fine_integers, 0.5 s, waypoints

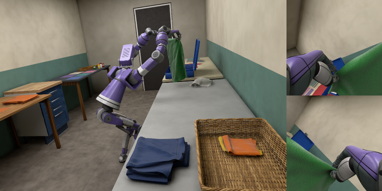R 657 -215 530, 56 4 -83, 83 -1 56, 1, tips 14 42 123, 19 58 126, 3 58 126, -12 51 122. L 658 11 532, 56 -1 -83, -83 0 -56, 0, tips 17 -42 123, 21 -56 126, 4 -54 125, -12 -49 121. Base. Camera -724 -1953 608, 44 85 -28, 87 -49 -12
65659,-21512,52952,18971,19049,6218,145,1449,4159,12307,1895,5819,12587,323,5789,12584,-1229,5056,12194,65802,1111,53192,-18803,18908,-5862,0,1661,-4170,12303,2126,-5612,12574,434,-5384,12513,-1223,-4922,12139,0,0,0

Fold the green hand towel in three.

65651,-21515,52968,18969,19042,6220,5,1758,6259,11403,1955,4177,11952,410,4866,12156,-1229,5124,12194,65793,1114,53202,-18801,18907,-5865,0,1733,-5620,11715,2019,-4380,12076,443,-5009,12256,-1224,-4916,12140,7,13,0
